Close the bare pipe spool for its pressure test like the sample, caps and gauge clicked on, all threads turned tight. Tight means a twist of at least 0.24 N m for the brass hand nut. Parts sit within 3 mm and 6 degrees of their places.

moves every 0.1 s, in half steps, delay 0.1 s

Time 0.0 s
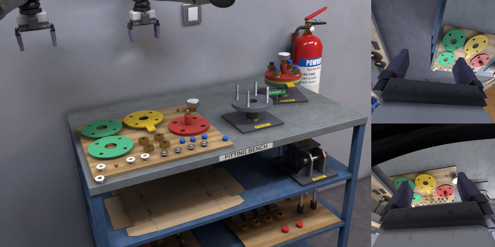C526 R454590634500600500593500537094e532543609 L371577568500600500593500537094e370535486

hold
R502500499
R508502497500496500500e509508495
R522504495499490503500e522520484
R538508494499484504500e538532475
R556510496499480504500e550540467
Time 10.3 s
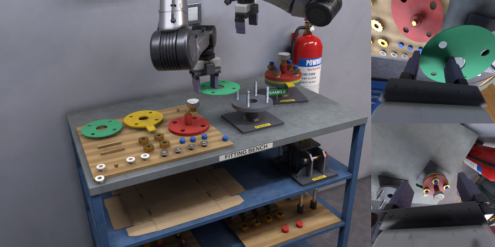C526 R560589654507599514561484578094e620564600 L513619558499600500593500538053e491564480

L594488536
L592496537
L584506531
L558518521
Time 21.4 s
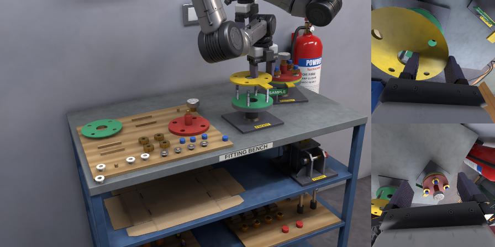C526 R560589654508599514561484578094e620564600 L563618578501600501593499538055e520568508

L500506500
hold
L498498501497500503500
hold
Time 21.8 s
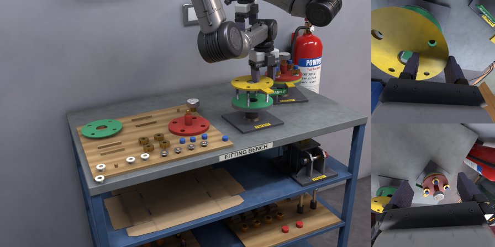C526 R560589654507599514561484578094e620564600 L564622578501600501593499537055e520568509

hold
hold
L501498497
L501502497499502503500
L501506497
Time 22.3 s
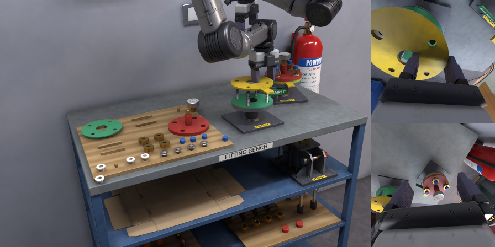C526 R560589654507599514561484578094e620564600 L564622578501600500593500537055e520568509

L499510498
L500518500
L500526500
L500534500
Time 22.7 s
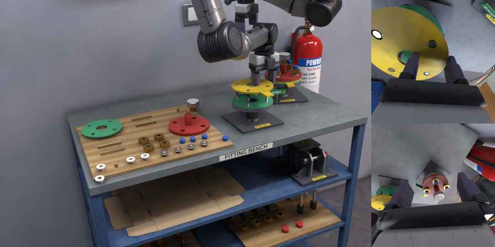C526 R560589654507599514561484578094e620564600 L564626578500600500593500537055e520568510

L500540500
L498536501e485504520
L498526501e475508525
L498516501e483504518
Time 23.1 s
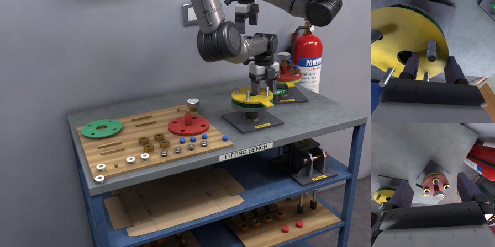C526 R560589654507599514561484578094e620564600 L564635578501600500593500537055e519569513

L500508500
L500502500
hold
hold
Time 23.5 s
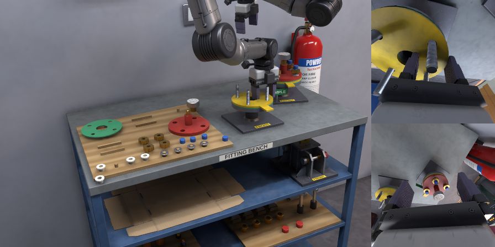C526 R560589654507599514561484578094e620564600 L564638578500600500593500537055e517569515

hold
L499500498500500500519
hold
hold
hold
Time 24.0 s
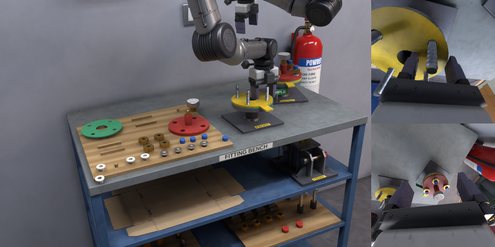C526 R560589654507599514561484578094e620564600 L564638578500600500593500537063e517569515

hold
L500500500
L500498500
L500484500
L498466501
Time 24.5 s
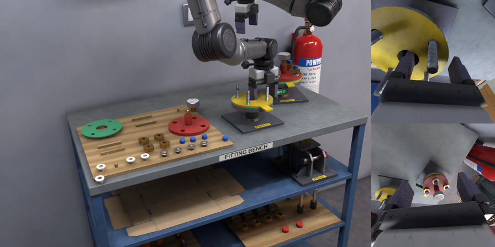C526 R560589654507599514561484578094e620564600 L564638578500600500593500537074e517569515

L491440499
L482418497
L463412497
L442418498
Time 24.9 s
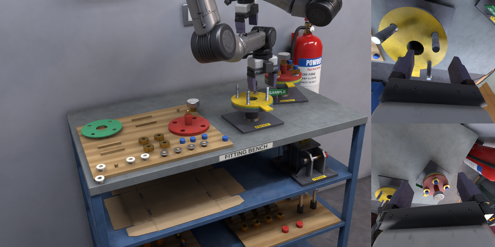C526 R560589654507599514561484578094e620564600 L562625577501600500593500537074e515569511

L422438494
L407460493e438508478
L398484492
L394500493
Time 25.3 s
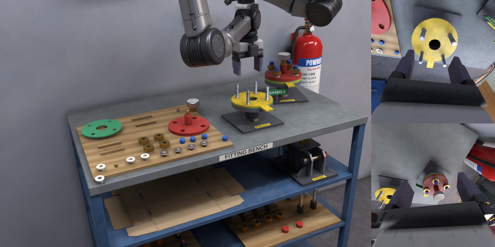C526 R560589654507599514561484578094e620564600 L549612576501600500593499537074e506571506

L394512493
L394518493
L397524494
L398528492
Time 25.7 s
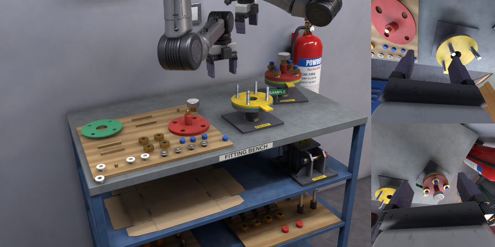C526 R560589654507599514561484578094e620564600 L524613575501600500593500537074e491571500

L399530494
L401528493e432486485
L398528492e432482485
L398528492e439482487
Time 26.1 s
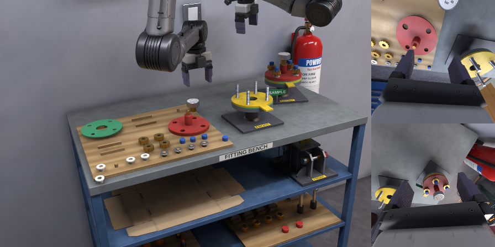C526 R560589654507599514561484578094e620564600 L504618573501600500593500537074e476568496

L400530491e443480487
L401530493
L399528494
L399528494
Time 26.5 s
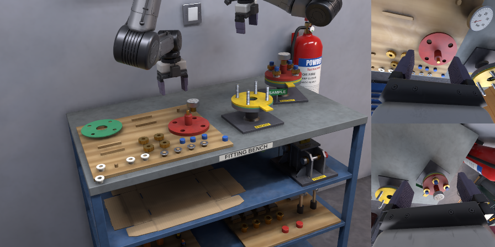C526 R560589654507599514561484578094e620564600 L479626572501600499593500537074e463564493

L398528492
L400530491
L403532492
L401534493501498502500
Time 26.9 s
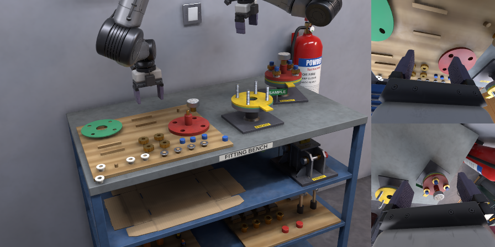C526 R560589654507599514561484578094e620564600 L457632570501600500593500537074e453559493

L403536492
L405540492
L411546494
L422550494
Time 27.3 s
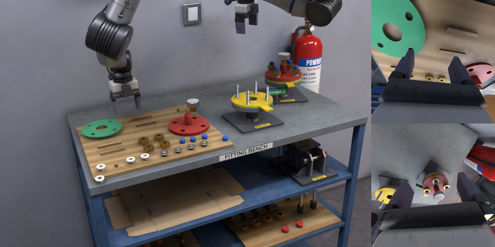C526 R560589654507599514561484578094e620564600 L436640568500600500593500537074e447557497

L451544497
L477534499
L496520499
hold
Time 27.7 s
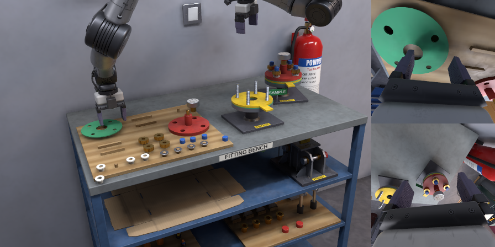C526 R560589654507599514561484578094e620564600 L424650568500600500593500537074e446558504

hold
hold
L500506500
L500514500
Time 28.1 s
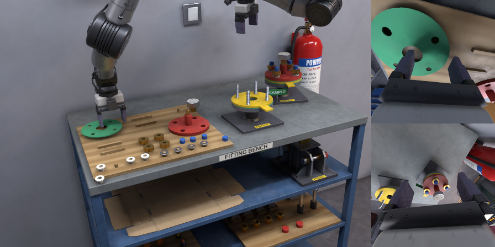C526 R560589654507599514561484578094e620564600 L424651568500600500593500537074e446558504

L500514500
L500512500
hold
hold
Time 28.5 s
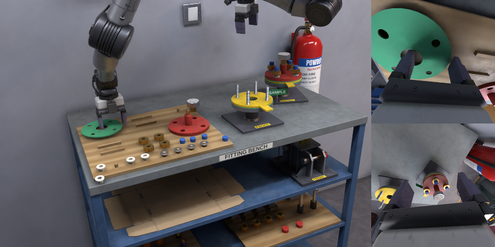C526 R560589654507599514561484578094e620564600 L424654568500600500593500537074e447559506

L500500500
L500500500500500500472
hold
L500500500
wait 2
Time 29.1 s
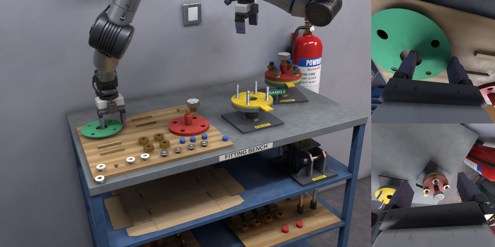C526 R560589654507599514561484578094e620564600 L424654568500600500593500537062e447559506

hold
hold
hold
hold
L500500500500500500504
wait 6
L504484499
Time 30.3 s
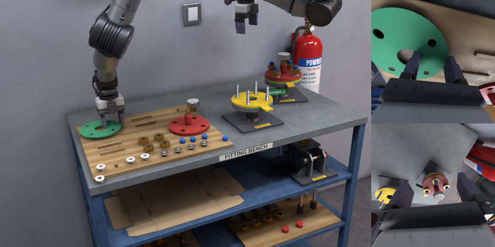C526 R560589654507599514561484578094e620564600 L424654568500600500593500537053e447559506

L513466500
L540454501
L571448506
L593454507
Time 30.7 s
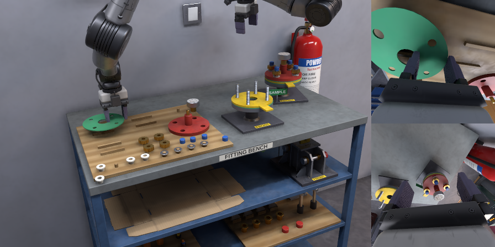C526 R560589654507599514561484578094e620564600 L430646568500600500593500537053e446558501

L602460508
L606466509
L606470509
L606472509
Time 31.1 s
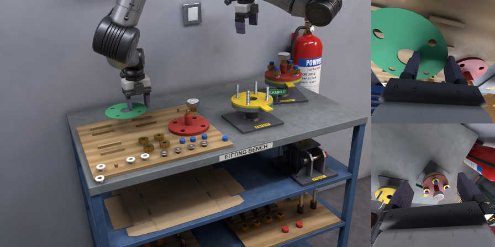C526 R560589654507599514561484578094e620564600 L452637570500600500593500537053e452559494

L606476507
L606476509
L606476509
L606476509
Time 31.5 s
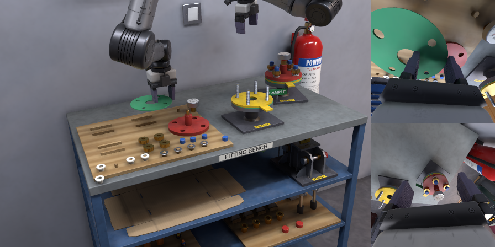C526 R560589654507599514561484578094e620564600 L476632571500600500593500537053e462563493

L606476509
L606476507
L606476507
L608476508e559514518
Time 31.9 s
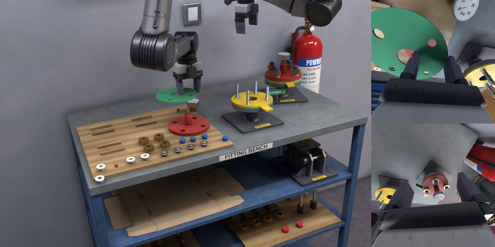C526 R560589654507599514561484578094e620564600 L496627573500600500593500537053e475567495

L606476509
L604476510
L606476507
L608478506
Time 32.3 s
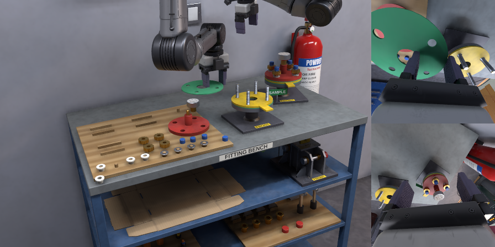C526 R560589654507599514561484578094e620564600 L522621575500600500593500537053e489570499

L608480508
L609482510
L606486509
L606496507e565492531
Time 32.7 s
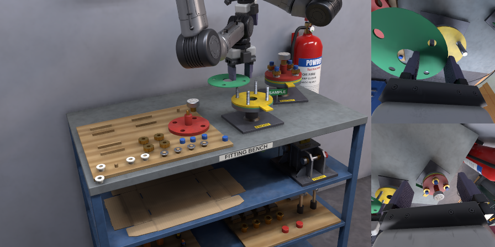C526 R560589654508599514561484578094e620564600 L543617576500600500593500537053e505570504

L597506506
L565518506
L532524502499500498500
L509520501
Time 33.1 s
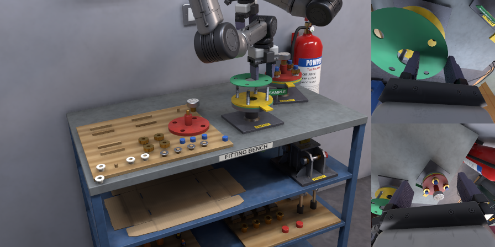C526 R560589654508599514561484578094e620564600 L564619578500600500593500537053e518568510

hold
L500504500
hold
hold
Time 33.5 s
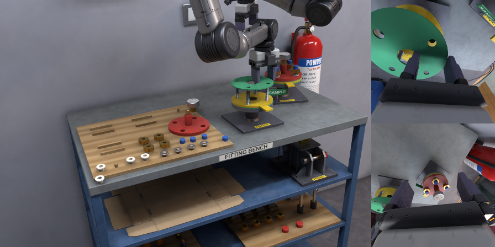C526 R560589654507599514561484578094e620564600 L564622578500600500593500537053e518568510

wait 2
L500504500
L500506500501502502500
L500510500
L500514500
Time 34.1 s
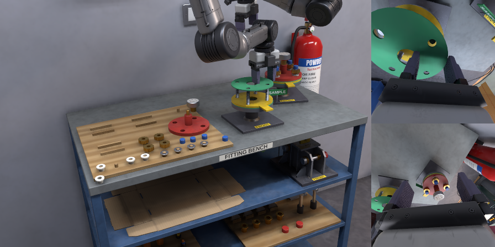C526 R560589654507599514561484578094e620564600 L564622578500600500593500537053e518568511

L500518500
L500524500
L500536500
L500542500
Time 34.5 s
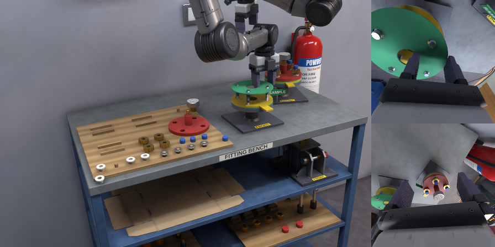C526 R560589654507599514561484578094e620564600 L564626578500600500593500537053e518568511

L500538500
L500530500
L500520500
L500510500
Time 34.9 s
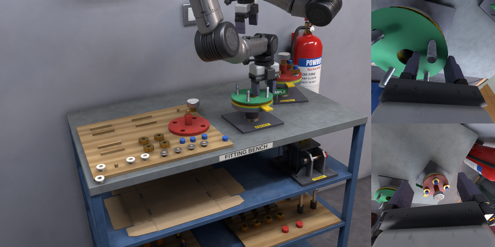C526 R560589654507599514561484578094e620564600 L564635578500600500593501537053e518569513

L501504502
hold
hold
hold
